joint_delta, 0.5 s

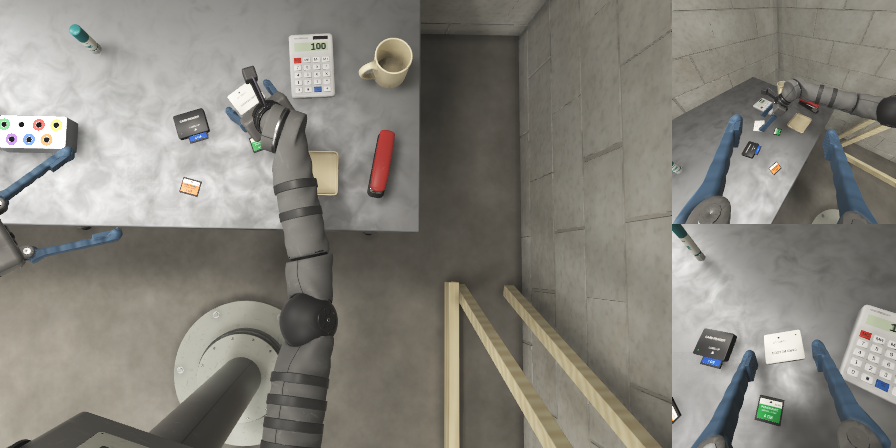R joints 69 -5 -51 33 -135 68 -49, 774 86 48, 35 51 -79, 82 -57 0, 86. L joints 47 63 -15 141 -128 81 -4, 476 185 363, 70 -56 -44, -67 -73 -14, 124. Camera 489 -200 1102, 8 2 -100, 31 -95 0

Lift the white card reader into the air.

R490483508451516465473500
